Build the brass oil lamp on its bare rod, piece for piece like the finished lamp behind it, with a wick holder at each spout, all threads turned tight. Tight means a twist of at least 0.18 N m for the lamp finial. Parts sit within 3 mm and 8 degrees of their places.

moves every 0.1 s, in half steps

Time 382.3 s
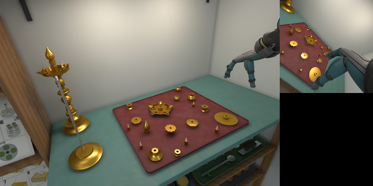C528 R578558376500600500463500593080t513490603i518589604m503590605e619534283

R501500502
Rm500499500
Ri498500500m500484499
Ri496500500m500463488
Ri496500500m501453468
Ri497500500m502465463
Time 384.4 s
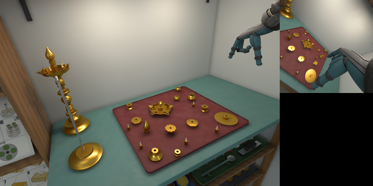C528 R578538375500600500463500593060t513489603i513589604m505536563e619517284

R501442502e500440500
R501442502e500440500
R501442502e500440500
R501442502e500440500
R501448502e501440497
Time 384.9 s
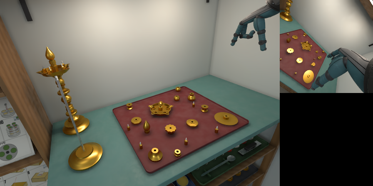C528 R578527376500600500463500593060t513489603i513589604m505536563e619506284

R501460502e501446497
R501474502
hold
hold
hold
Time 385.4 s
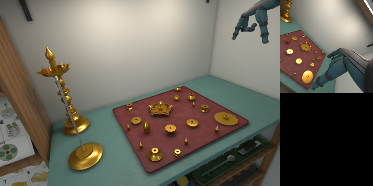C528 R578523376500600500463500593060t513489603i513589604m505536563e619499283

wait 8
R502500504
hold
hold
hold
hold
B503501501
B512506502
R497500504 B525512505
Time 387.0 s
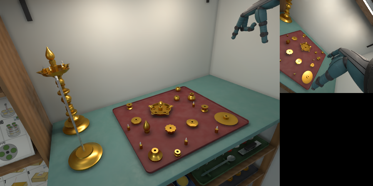C528 R577523376500600500463499593060t513489603i513589604m505536563e617499284

B539519507
B549524509
B555527510
B556528511
B555527511
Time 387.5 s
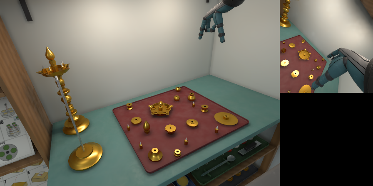C528 R553523393500600500460500592060t513489603i513589604m505536563e597499302

B550524510
B541520508
B529514505
B515507503
hold
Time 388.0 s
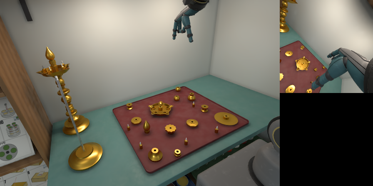C528 R534523406500600500457500590060t513489603i513589604m505536563e581499315

hold
hold
hold
hold
hold
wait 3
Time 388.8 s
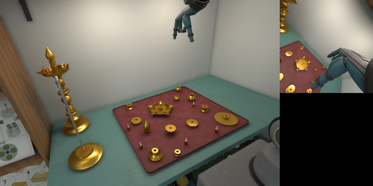C528 R534523405500600500457500590060t513489603i513589604m505536563e581499315

R514516517499498503500t500505501i500495501
R529536536497496506500t500511501i500490501
R551562559491492516500t500512501i500487501
R568584570485488527500t500513500i500487500
R583600573482486533500t500512500i500487500
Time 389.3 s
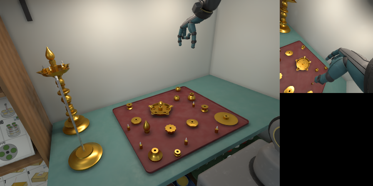C528 R541532413491599495453501588037t513504605i513573605m505536563e581499318

R593608565481486536500t500508500i500498500
R600614552481488536500t500511500i500490500m500500499
R603618537480492534500t500501500i500498500
R605620520480494534500t500503500i500496500
R604620507480496534500t501513498i501487498m500500499
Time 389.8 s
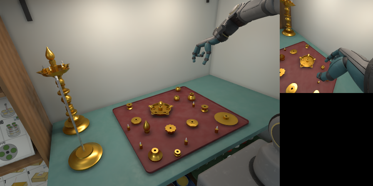C528 R560555420470593480447501585025t513513605i513565605m505536562e581501331

R605620492480498534500t500501500i500499500m500500501
R605620483481500531500m500500501
R604618477481504531500
R604620473481506528500
R604620473481508528500t500499500
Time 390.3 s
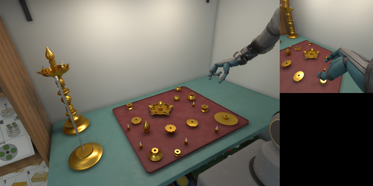C528 R579577416451582470448500585023t513514605i513564605m505536563e586506345

R601620472483508528500
R599622473485510527500
R592624472485510527500
R571628472487510523500
R547626474488508520500
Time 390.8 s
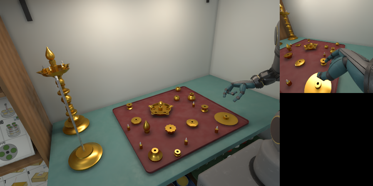C528 R596601411435568466453500588024t513514605i513564605m505536563e599519359

R521610479
R502590483495504507500
R495556491
R494530494
R497512499500500500500
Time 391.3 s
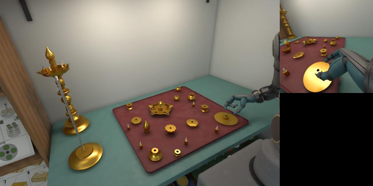C528 R597615408431564465455500589024t513514605i513564605m505536563e605529365

hold
R498500501
hold
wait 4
R488514495t500504500i500497500
R478530489t500508499i500493499m500500498
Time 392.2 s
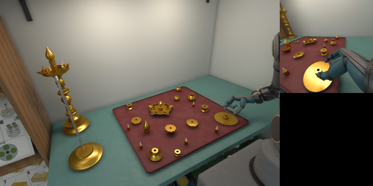C528 R596616408432564465455500589021t513516605i513563605m505536562e605529365

R469540485t500503500i500498500m500500499
R469538485t500498500i500502500m500500501
R478528489m500500501
hold
Rt500499500
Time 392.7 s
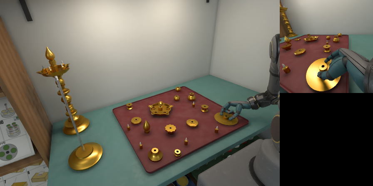C528 R592622406432564465455500589021t513515604i513563605m505536562e604531367

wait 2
Rt500503500i500498500
Rt500505500i500495500
Rt500505500
Rt500505500i500496500
Rt500501500i500496500
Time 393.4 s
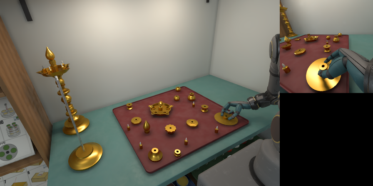C528 R592622405432564465455500589014t513520605i513558605m505536562e604531367

Rt500499500i500496500
Ri500496500
Ri500495500
Ri500495500
Rt500501500i500499500
Rt500509498i501493497m500500499
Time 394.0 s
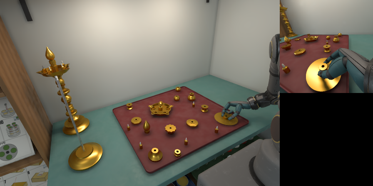C528 R592622406432564465455500589012t513520604i513553605m505536562e604531367

Rt501517496i502486495m500500497
Rt502521494i503481492
R500498500m500500497
R500494500i503481493m500500497
R500488500
R500484500t502520494m500500497
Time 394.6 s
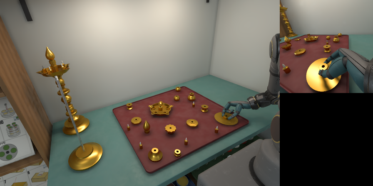C528 R592621405432564465455500589010t512521604i513552605m505537557e604531367

R500484500
hold
Rm500500498
R500494500
hold
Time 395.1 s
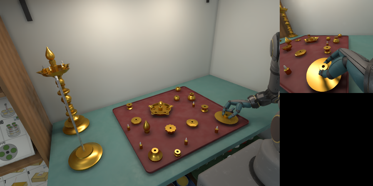C528 R592620405432564465455500589010t512521604i513552605m505537554e604530366

Rm500501498
R500494500t504523493i504479491
R500472500t504524492i504477490
R501444502t504525491
R501410502i504476489
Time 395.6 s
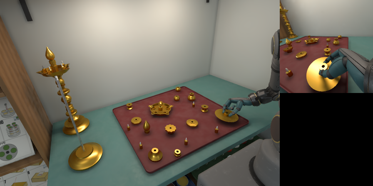C528 R592615405432564465455500589010t511522604i515552605m505538553e603528365

R498388501
R486378503500498500500t506524491
R470376507
R441380514500494500500
R413388520500494500500
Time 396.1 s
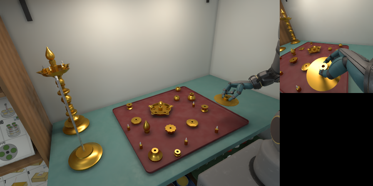C528 R587593407433565464454500589010t512522604i515552605m505538553e597515355

R391396526500492500500
R378402528498492501500
R375406530501492502500
R373406531501494502500
R373406531501494502500
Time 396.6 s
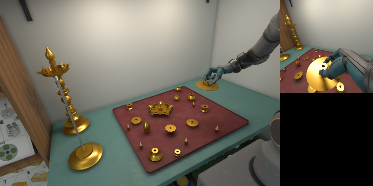C528 R564574413434565461449500586010t512522604i515552605m505538553e588507346

R373406531t507524491
R375406530500496500500
R374406528
R373408527
R371410523501498502500
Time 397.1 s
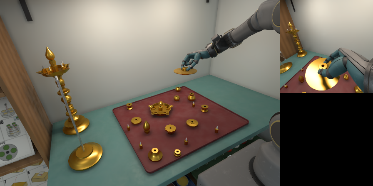C528 R540557418436565459447501585010t515522604i514552605m505538553e582505342

R369412515
R367414507501500502500
R364418497
R363422487
R360428474501504502500t502524491
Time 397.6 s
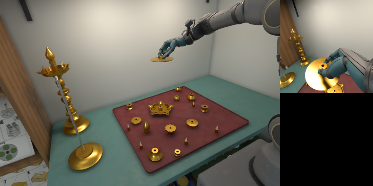C528 R514541419436565459446500584010t516522604i514552605m505538553e576505341

R361434463
R363440450501506502500
R364448440
R367456429500506500500
R370462421500506500500
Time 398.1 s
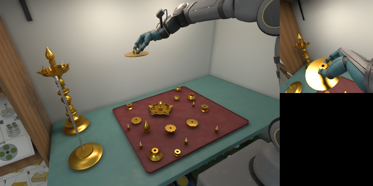C528 R489532411434565461449500586010t515522604i514552605m505538553e571504338

R374470412501506502500
R379476405501506502500
R384482397501506502500
R388486393500506500500
R390490392500506500500
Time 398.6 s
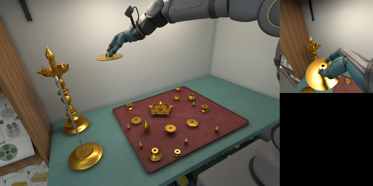C528 R463528391433565464453500588010t515522604i514552605m505538553e566503332

R394490394501506502500
R408492407
R424492423
R452494451
hold
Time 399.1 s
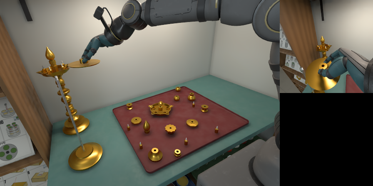C528 R447527375432565466455500589010t515522604i514552605m505538553e560504329

hold
hold
hold
R503496501
hold
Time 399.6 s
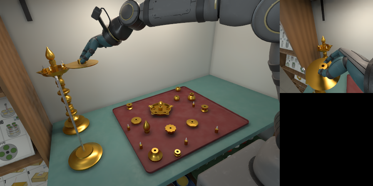C528 R446527375432564466455500589010t515522604i514552605m505538553e560504329

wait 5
R505496502
hold
hold
hold
hold
R486498492
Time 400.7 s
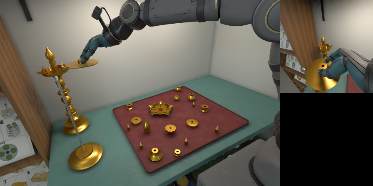C528 R446527375432564466455500589010t515522604i514552605m505538553e560504329

R469498481
R445498466
R431498458
R425498455
R425500455
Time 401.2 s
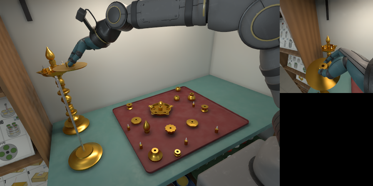C528 R436527369432565465454500589010t515522604i514552605m505538553e553507329

R439504463
R455510472
R475508484
hold
hold
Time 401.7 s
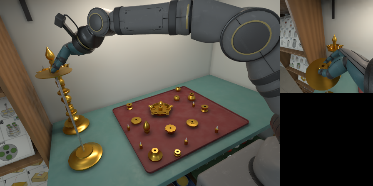C528 R427529363432565466455500589010t514522604i514552605m505538553e545511329

hold
hold
R503498501
R504500503
R504504503
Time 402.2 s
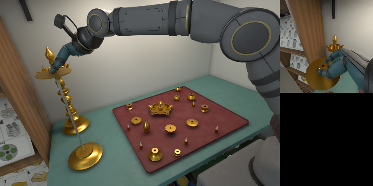C528 R427529363432564466455500589010t514522604i514552605m505538553e545512329

R504504503t502524491
R504506503
R503506501
R503508501
R503510501
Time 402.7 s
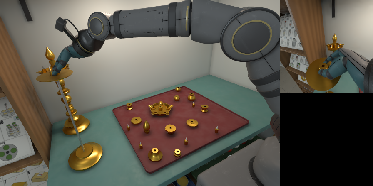C528 R427531363432564466455500589010t513522604i514552605m505538553e546511329

R503512501
R504512503
R504512503
R504512503
R504510503
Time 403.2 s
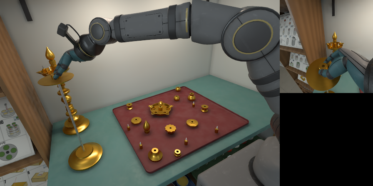C528 R427534363432564466455500589010t513522604i514552605m505538553e546511329

hold
hold
R503498501
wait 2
R503528501
R503562501
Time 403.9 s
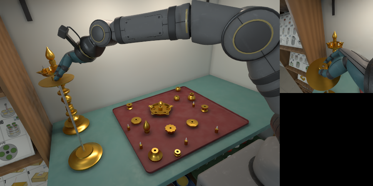C528 R427535363432564466455499589010t513522604i514552605m505538553e546511329

R504604503
R504630503
R504644503t505524491
R503650501
R504652500
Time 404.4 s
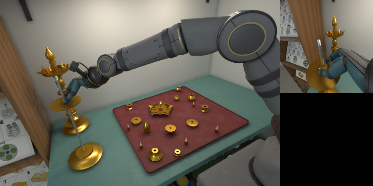C528 R427559364432564466455500589010t514522604i514552605m505538553e544513331

R504652500
R504652500
R504652500
R504652500
R504650500
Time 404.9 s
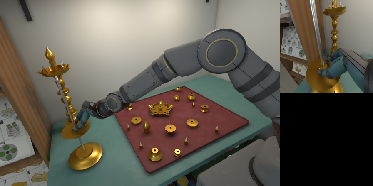C528 R427586363432565466455499589010t514522604i514552605m505538553e538522338

R504636500
R503618501
R503588501
R503562501
R504536500
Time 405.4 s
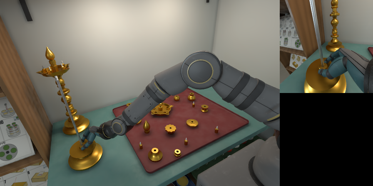C528 R427612364432565466455500589010t514522604i514552605m505538553e531533344

hold
hold
hold
R503496501
hold
Rt503518494i502482493
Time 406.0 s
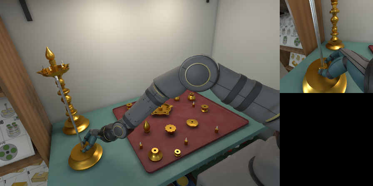C528 R427614364432564466455500589010t514522604i515552605m505538553e531535344

Rt501506498i500494498
Rt500499500i500501500
Rt500499500i500501500
R503498501t500498500i500501500
Rt500498500i500501500
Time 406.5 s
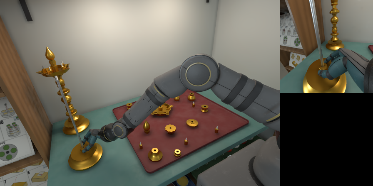C528 R427614363432564466455499589014t514520604i514555606m505538553e531535344

Rt500495500i500506500m500500502
Rt500491500i500512499m500499505
Rt499486500i499516499m500498506
Rt499484500i499517500m500499506
Rt500486500i499514500m500500505
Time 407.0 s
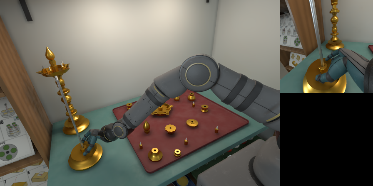C528 R427614363432564466455500589039t513504604i514575606m505536560e531535344

Rt500492500
hold
hold
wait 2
R504494503
R516478507
